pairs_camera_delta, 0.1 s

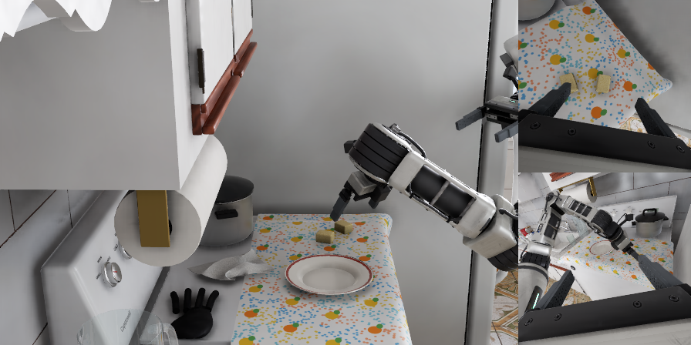R 498 -95 1620, -83 44 -34, -48 -27 83, 110. L 221 84 1660, -29 66 69, 81 -22 55, 110. Camera 694, -2 -95 -33

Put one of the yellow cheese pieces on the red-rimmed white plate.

R: position x=+0 y=+0 z=+0 | L: position x=-2 y=+0 z=+0 rotation rx=+0.4 ry=-0.9 rz=+0.2
